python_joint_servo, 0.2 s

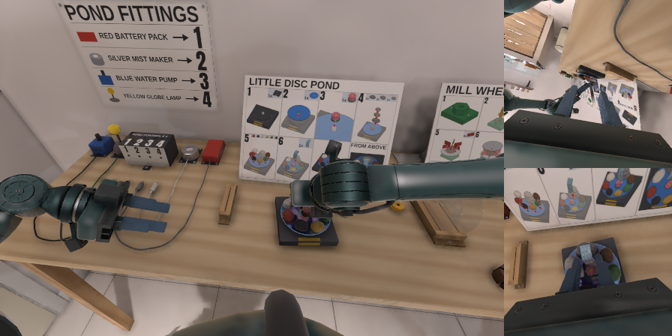R joints 92 34 -104 123 -132 76 91, 463 -81 78, 58 6 -82, 11 -99 0, 27. L joints -17 60 13 123 116 -63 -56, 351 220 111, 22 -87 -43, 95 29 -10, 40. Torso joints 333. Base. Camera 113 10 469, 75 9 -66, 12 -99 0
right.servo_j([1.597, 0.599, -1.815, 2.142, -2.310, 1.329, 1.588])
right.gripper.move(0.027)
left.servo_j([-0.305, 1.040, 0.233, 2.150, 2.029, -1.100, -0.974])
left.gripper.move(0.040)
torso.move(0.333)
base.move(0.000, 0.000, 0.000)

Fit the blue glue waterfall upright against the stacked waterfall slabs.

right.servo_j([1.655, 0.630, -1.768, 2.208, -2.232, 1.378, 1.581])
left.servo_j([-0.305, 1.037, 0.228, 2.147, 2.026, -1.099, -0.980])
torso.move(0.335)
